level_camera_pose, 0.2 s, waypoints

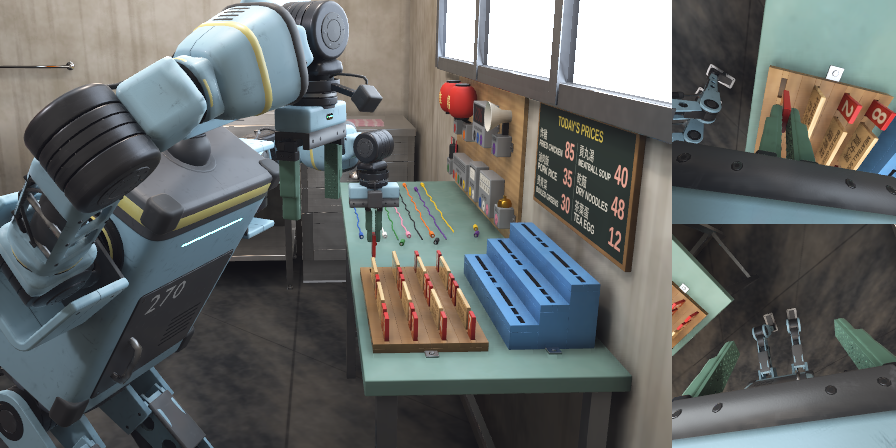R -31 208 868, 0 100 0, -41 0 -91, 110. L 83 455 1526, 1 100 0, 100 -1 2, 7. Base. Camera 541, 0 27 96, 100 1 0
R492552467500600500459500409110 L521614632501600500600499502007 B500500500

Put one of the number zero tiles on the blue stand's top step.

L526601627501600500600499503000
